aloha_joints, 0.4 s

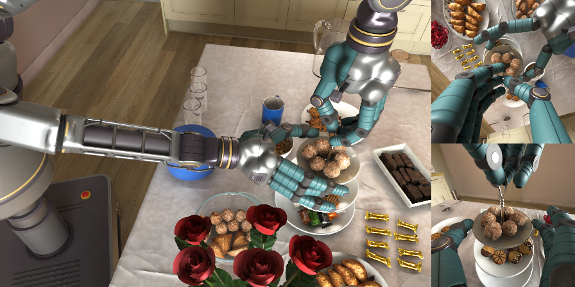R joints -55 117 47 33 -37 -15 62, 345 969 964, 15 97 -21, 99 -15 0, 158, tips 0 -96 232, 37 125 232, 0 90 234, -37 124 232. L joints 53 39 -26 54 11 70 -34, 347 995 1085, 0 0 -100, -77 -64 0, 0, tips 0 12 231, 37 -9 233, 0 -10 234, -37 -5 233. Torso joints 173. Camera 870 582 1705, -65 13 -75, 22 98 -2
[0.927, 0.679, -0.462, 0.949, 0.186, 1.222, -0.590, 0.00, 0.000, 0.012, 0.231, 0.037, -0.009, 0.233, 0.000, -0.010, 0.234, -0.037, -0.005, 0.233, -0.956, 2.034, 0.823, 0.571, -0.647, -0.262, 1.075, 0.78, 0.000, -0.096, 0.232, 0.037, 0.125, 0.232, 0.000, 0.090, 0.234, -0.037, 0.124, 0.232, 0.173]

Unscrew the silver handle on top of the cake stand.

[0.862, 0.705, -0.611, 0.942, 0.298, 1.244, 0.214, 0.00, 0.000, 0.007, 0.229, 0.037, -0.008, 0.233, 0.000, -0.006, 0.233, -0.037, -0.004, 0.233, -0.957, 2.035, 0.823, 0.570, -0.648, -0.261, 1.075, 0.71, 0.000, -0.087, 0.233, 0.037, 0.125, 0.232, 0.000, 0.076, 0.236, -0.037, 0.124, 0.232, 0.173]
